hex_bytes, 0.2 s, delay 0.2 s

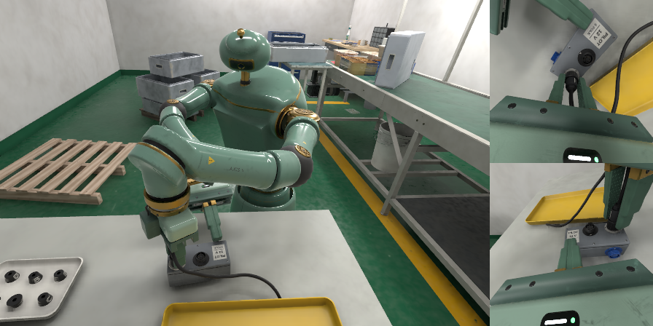R -43 407 379, 32 40 -86, -94 1 -34, 0. L -113 393 315, -1 100 0, 59 0 -81, 24. Camera 466, 2 52 86, 100 -4 0

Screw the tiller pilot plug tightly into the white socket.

7FF8047FE800800800FFF8027FB8018078027C0AFD
